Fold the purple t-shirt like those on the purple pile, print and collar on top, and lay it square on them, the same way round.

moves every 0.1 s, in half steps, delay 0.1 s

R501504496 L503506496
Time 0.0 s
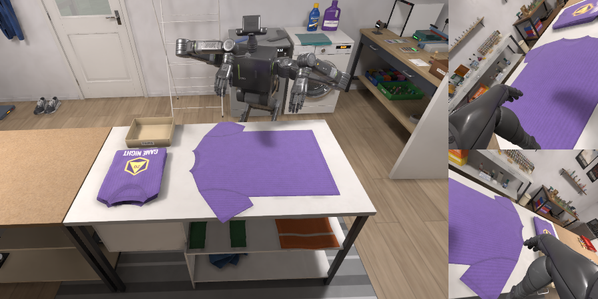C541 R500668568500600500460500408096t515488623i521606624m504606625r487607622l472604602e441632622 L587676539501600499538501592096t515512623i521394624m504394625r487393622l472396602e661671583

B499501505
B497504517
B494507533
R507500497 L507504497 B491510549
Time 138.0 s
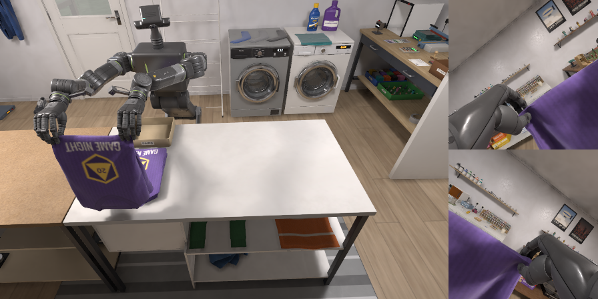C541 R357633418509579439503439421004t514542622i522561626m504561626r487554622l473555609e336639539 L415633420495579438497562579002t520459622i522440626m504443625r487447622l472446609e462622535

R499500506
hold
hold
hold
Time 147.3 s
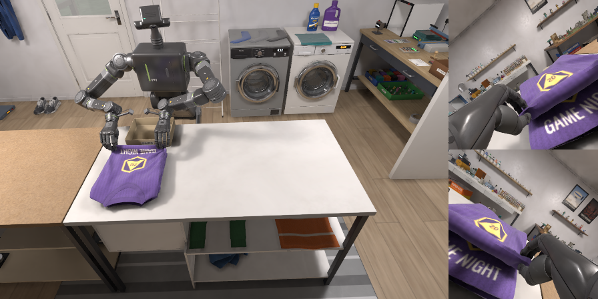C541 R354712502509588453503453412004t514542622i522560626m504561626r487553622l473555609e286693593 L412712504495588452497548588002t520459623i522441626m504443625r487447622l472446609e486653535

R502510513496500499500 L502510513496500499500e492498499
R499510514496500499500 L501512514
R501510514496500501500 L501512514496500501500
R501514516496500501500 L501514516496500501500
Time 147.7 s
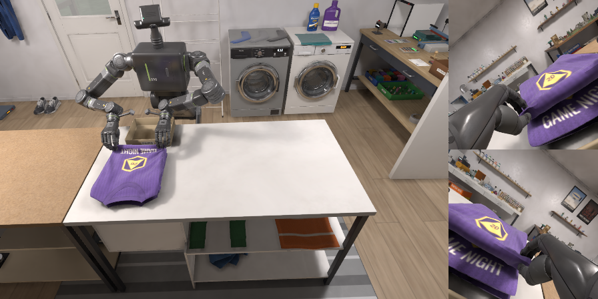C541 R354714505509587451503451413004t514542622i522560626m504561626r487553622l473555609e285694597 L412714507495587450497550587002t520459623i522441626m504443625r487447622l472446609e484655535

R501514514494500499500 L501514514
R499514514 L501514514496500499500
R502512513496500499500 L502514513494500499500
R502512511496500501500 L502512513
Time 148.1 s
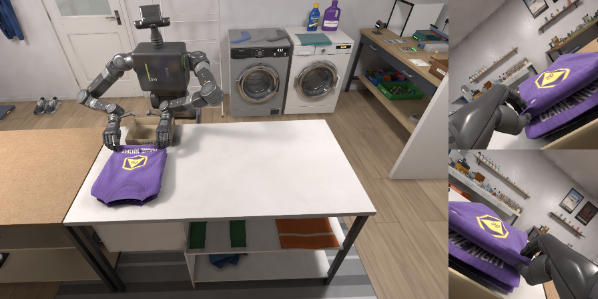C541 R354716507509585449503448414004t514542622i522560626m504561626r487553622l473555609e285695599 L412716509495585448497552585002t520459623i522441626m504443625r487447622l472446609e483657535

R502512511496500501500 L500512510496500499500
R500510508 L500512508
R501508506498500500500m501490496 L501510506
L501506504500500502500
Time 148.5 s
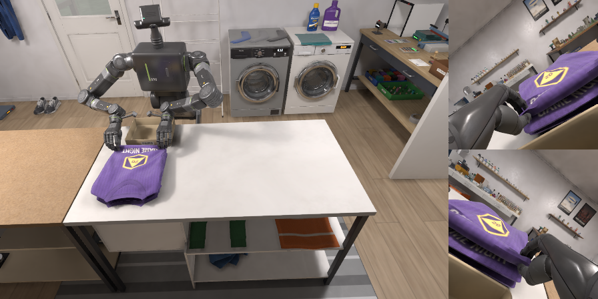C541 R354718508509584446503446416004t514542622i522561626m504561626r487553622l473555609e285696602 L412718510495584446497554584003t520459623i522441625m504442625r487447622l472446609e481660535

hold
L502504502500500500500
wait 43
R502500502t503517493i499486495m500491496 L502502502t498481492i498514495
Rt502513496i499488496m500492497 Lt498486495i499511496m500505498r500499500l500499500
R502500502t502511496i499489496 L504500503502500500500t497498499i500504498m500501499r500495500l500495500
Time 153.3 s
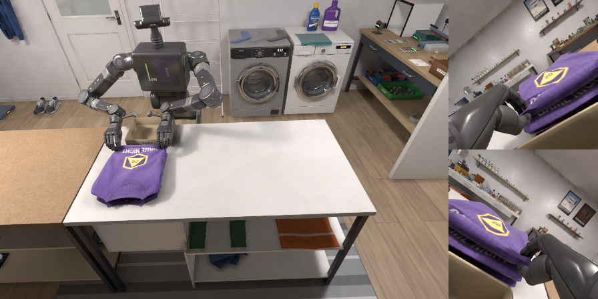C541 R354718509509584446503446416005t514541622i522560626m504561626r487553622l473555609e285696602 L412718510495583445497555584003t519459623i521441625m504442625r487447622l472446609e481660535

R501498504t502507498i499491497m500494497r500501500l500501500 L504500503t496505501i500501500m500499500r500493500l500493500
R501498504502500500500t501499500i499496498m500497498r500505500l499505500 L502498502t496507501i500499500m500498500r500493500l500493500
R502498502t500492502i499501500m500501499r500509500l500507500 L502498502502500500500t496508501i500497500m500496500r500495500l500494500e498486498
R502498502t500493501m500500499r500507500l500507500 L502498502
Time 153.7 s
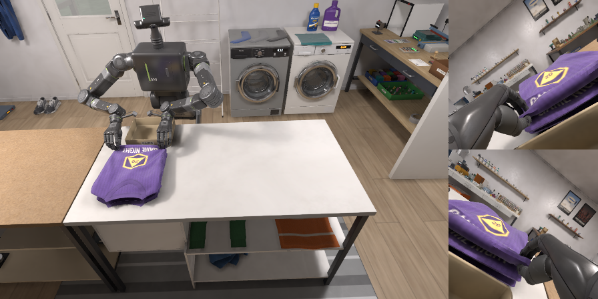C541 R354718509509584447503446416006t515539623i522560626m504561626r487555621l473557609e285696602 L412718511495584446497554584010t516465624i521440626m504440625r487441622l472439609e481660535

R501498504t500490501i500505500m500505500r500507500l500507500 L502498502t499506500i500495500m500494500r500496500l500495500
R499496504502500500500t500496500i500502500m500502500r500502500l500503500 L501498504502500500500t500502500i500498500m500497500l500497500
Rt500494500i500506500m500506500r500506500l500506500 L501496504t501503500i500495500m500496500r500494500l500495500
R502496502502500500500t500499500i500502500m500501500r500502500l500502500 Li500498500m500499500r500497500l500497500
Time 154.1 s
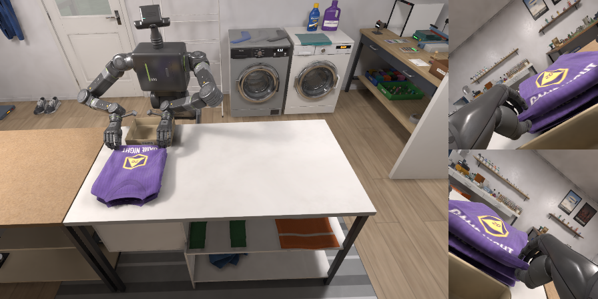C541 R354717510509585447503447415020t515529625i521563626m504564626r487564621l472565609e285696602 L412717511495585447497553585022t514472625i521436625m504435625r487436622l472433609e481659534

R501496504t500494500i500506500m500506500r500506500l500507500 L502496502502500500500t501505500i500495500m500495500r500495500l500495500
R501494504502500500500t500498500i500501500m500501500r500502500l500502500 L501494504t500502500i500498500m500498500r500498500l500498500
R501490506504500501500t500494500i500506500m500506500r500506500l500506500 L501488506504500501500t500505500i500495500m500495500r500495500l500495500
R501484506504500501500t500499500i500501500m500501500r500501500l500501500 L503484507504500501500t500502500i500498500m500498500r500498500l500498500
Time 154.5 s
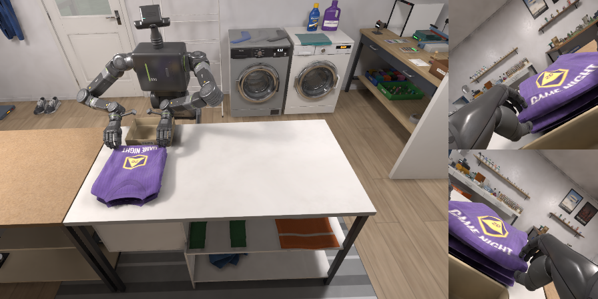C541 R354716510509585449503448414029t515525624i521568626m504569625r487569622l472571609e284695602 L412716512495585448497552585029t515475625i521431625m504431625r487431622l472429609e482658535

R500476508506500501500t500494500i500506500m500506500r500506500l500506500 L502478509506500501500t500505500i500495500m500495500r500495500l500495500
R500470510508500500500t500498500i500501500m500501500r500501500l500501500e487474481 L504472509508500500500t500502500i500498500m500499500r500498500l500498500
R498466510510500500500t500494500i500506500m500506500r500506500l500506500e486470477 L504466509510500500500t500506500i500495500m500495500r500495500l500495500
R499464508510500500500t500499500i500501500m500501500r500501500l500501500e490472476 L505464507510500500500t500502500i500498500m500498500r500498500l500498500
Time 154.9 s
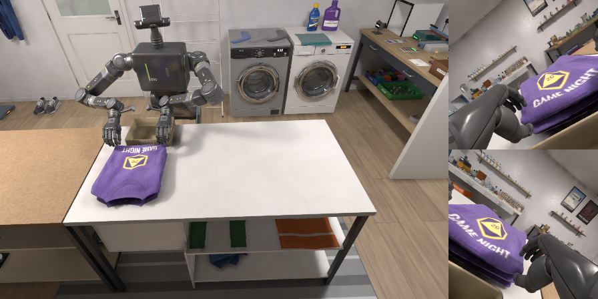C541 R354711512508587452503452412037t515521624i521573626m504573626r487574622l472576609e283692599 L412711514494587452497548588037t515479625i521427625m504427625r487426622l472424609e484655535

R497462504510500502500t500494500i500506500m500506500r500506500l500506500 L505462505510500500500t500506500i500495500m500494500r500495500l500495500
R496460499510500502500t501499500i500501500m500501500r500501500l500501500 L506460501510500500500t500502500i500498500m500498500r500498500l500498500e517458505
R494458497510500502500t501494500i500506500m500506500r500506500l500505500 L508458500510500500500t500506500i500495500m500495500r500494500l500495500e517456507
R494456499512502502500t500499500i500501500m500501500r500501500l500501500 L511456498510500500500t500502500i500498500m500499500r500498500l500498500e521456510
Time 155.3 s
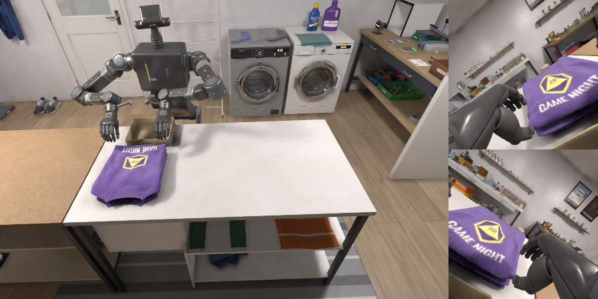C541 R353703513508591459503458409046t515516625i521577626m504577626r487578622l472580609e281687595 L413703515495591458497541591047t515484625i521422625m504422625r487422622l472420609e487649535

R492454499512502502500t500494500i500506500m500506500r500506500l500506500 L513456498512500500500t500505500i500495500m500495500r500495500l501496500e526458513
R490452498512502502500t500498500i500501500m500501500r500501500l500502500 L513454498513500498500t500502500i500498500m500498500r501499500l500498500
R488452498511502504500t500494500i500506500m500506500r500506500l501505500 L514452499513500498500t500505500i500495500m500495500r501495500l501498500
R488452498513502505500t500498500i500502500m500502500r500502500l500501500 L514452499513500498500t501502500i500498500m500498500r500498500l500498500
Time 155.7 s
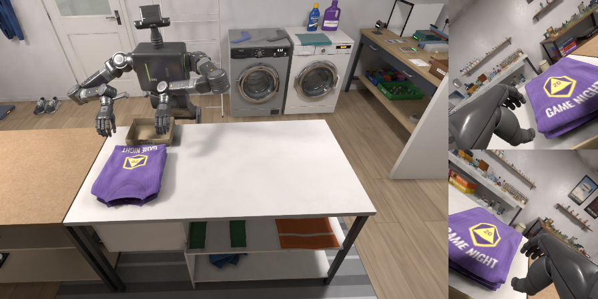C541 R350693512506594467502467406055t515512625i521582626m504582626r487582622l472585609e281681587 L415693514496594467498533594055t514488625i521418625m504418625r488418622l473415609e493639538

R489452496513502505500t500494500i500505500m500505500r500505500l501502500 L515452497513500498500t501505500i500495500m500495500r500495500l500495500
R489452496512502502500t500497500i500502500m500502500r500502500l500502500 L515452497513500496500t500502500i500498500m500498500r500498500l500497500
R488454498512502502500t500495500i500505500m500505500r500505500l501502500 L517454497511500496500t500505500i500495500m500495500r500495500e517456517
R488456498511500504500i500503500m500503500r500503500l500503499 L514456499511500498500t500503500i500497500m500497500r500497500l500498499
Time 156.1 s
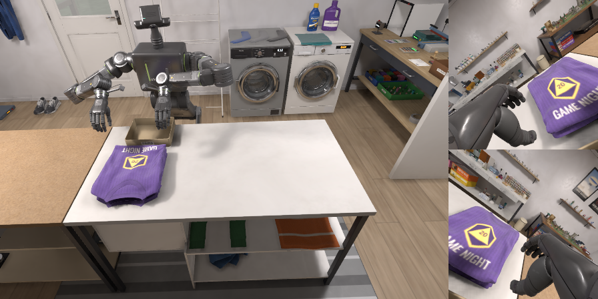C541 R348684512504597475502475403064t515507625i521586626m504586626r487587622l473588609e282677582 L418684514497597475498525597064t515492625i521414625m504414625r488413622l473411609e497634541

R488456498511502504500t500496500i500504500m500504500r500504500l500504499 L515458497511500498500t500504500i500496500m500496500r500496500l500496499
R491460496509502504500t500497500i500503500m500503500r500503500l499505498 L515462497511500498500t500503500m500497500
R491464496509502504500 L513464496511500498500t500503500i500498500r500498499l500498499
R493470497507500503500 L511468498509500498500l500499500
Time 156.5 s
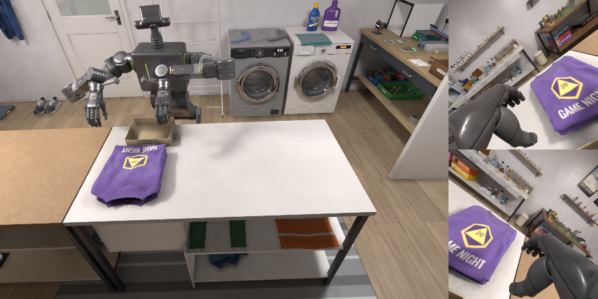C541 R345675511501598482501482402072t515503625i521591626m504590626r487591622l473592608e283672576 L421675513499598482498518598072t515497625i521410625m504409625r488409622l473408608e500628544

R494482499 L506482501r500499500
Rl500499501
hold
Rl501500500
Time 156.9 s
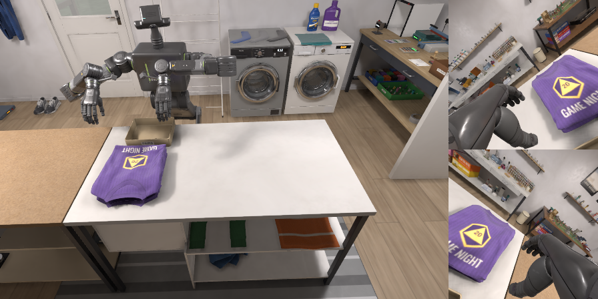C541 R344671511500599486502486401074t515502625i521591626m504591626r487592622l472594607e284669574 L422671513500599486499514599075t515498625i522409625m504409625r488408622l472407608e501626545

hold
Rl500501500
hold
L502504502
R502500502
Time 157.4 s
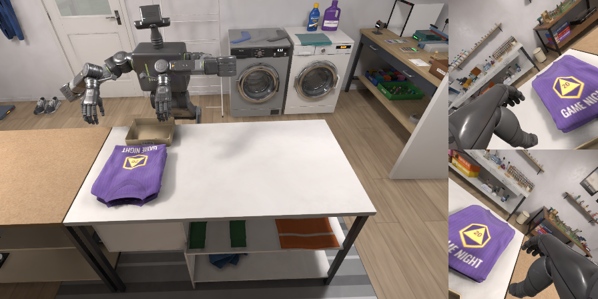C541 R344671511500599486502486401074t515502625i521591626m504591626r487592622l472593608e284669574 L422671513500599486498514599075t515498625i522409625m504409625r488408622l472407608e501626545

hold
hold
hold
hold
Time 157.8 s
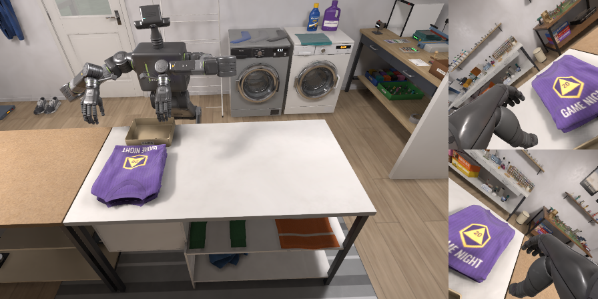C541 R344671511500599486502486401074t515502625i521591626m504591626r487592622l472593608e284669574 L422671513500599486498514599075t515498625i522409625m504409625r488408622l472407608e501626545

hold
hold
hold
hold
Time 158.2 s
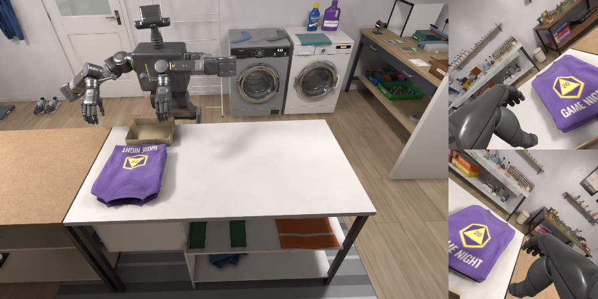C541 R344671511500599486502486401074t515502625i521591626m504591626r487592622l472593608e284669574 L422671513500599486498514599075t515498625i522409625m504409625r488408622l472407608e501626545

done
